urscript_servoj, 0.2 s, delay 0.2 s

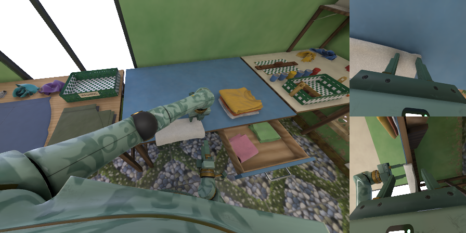R joints -13 9 -32 88 -117 -43 52, 390 -109 778, 100 9 -1, -1 0 -100, 70. L joints 59 -15 -60 40 60 -97 -82, 539 -50 800, 13 4 -99, 34 -94 0, 44. Torso joints 345. Base. Head 9 54. Camera 135 11 1371, 58 9 -81, 15 -99 0
servoj([-0.2345, 0.1539, -0.5666, 1.5293, -2.0467, -0.7454, 0.9086]) # right
rq_move(94) # right
servoj([1.0372, -0.2566, -1.0414, 0.7032, 1.0462, -1.6957, -1.4351]) # left
rq_move(154) # left
set_torso([0.345])
set_base([0.000, 0.000, 0.0000])
set_head([0.1514, 0.9493])

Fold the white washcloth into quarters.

servoj([-0.2338, 0.1534, -0.5661, 1.5292, -2.0463, -0.7440, 0.9075]) # right
servoj([1.0368, -0.2532, -1.0380, 0.6944, 1.0506, -1.6901, -1.4483]) # left
rq_move(177) # left
set_base([0.000, 0.000, 0.0001])
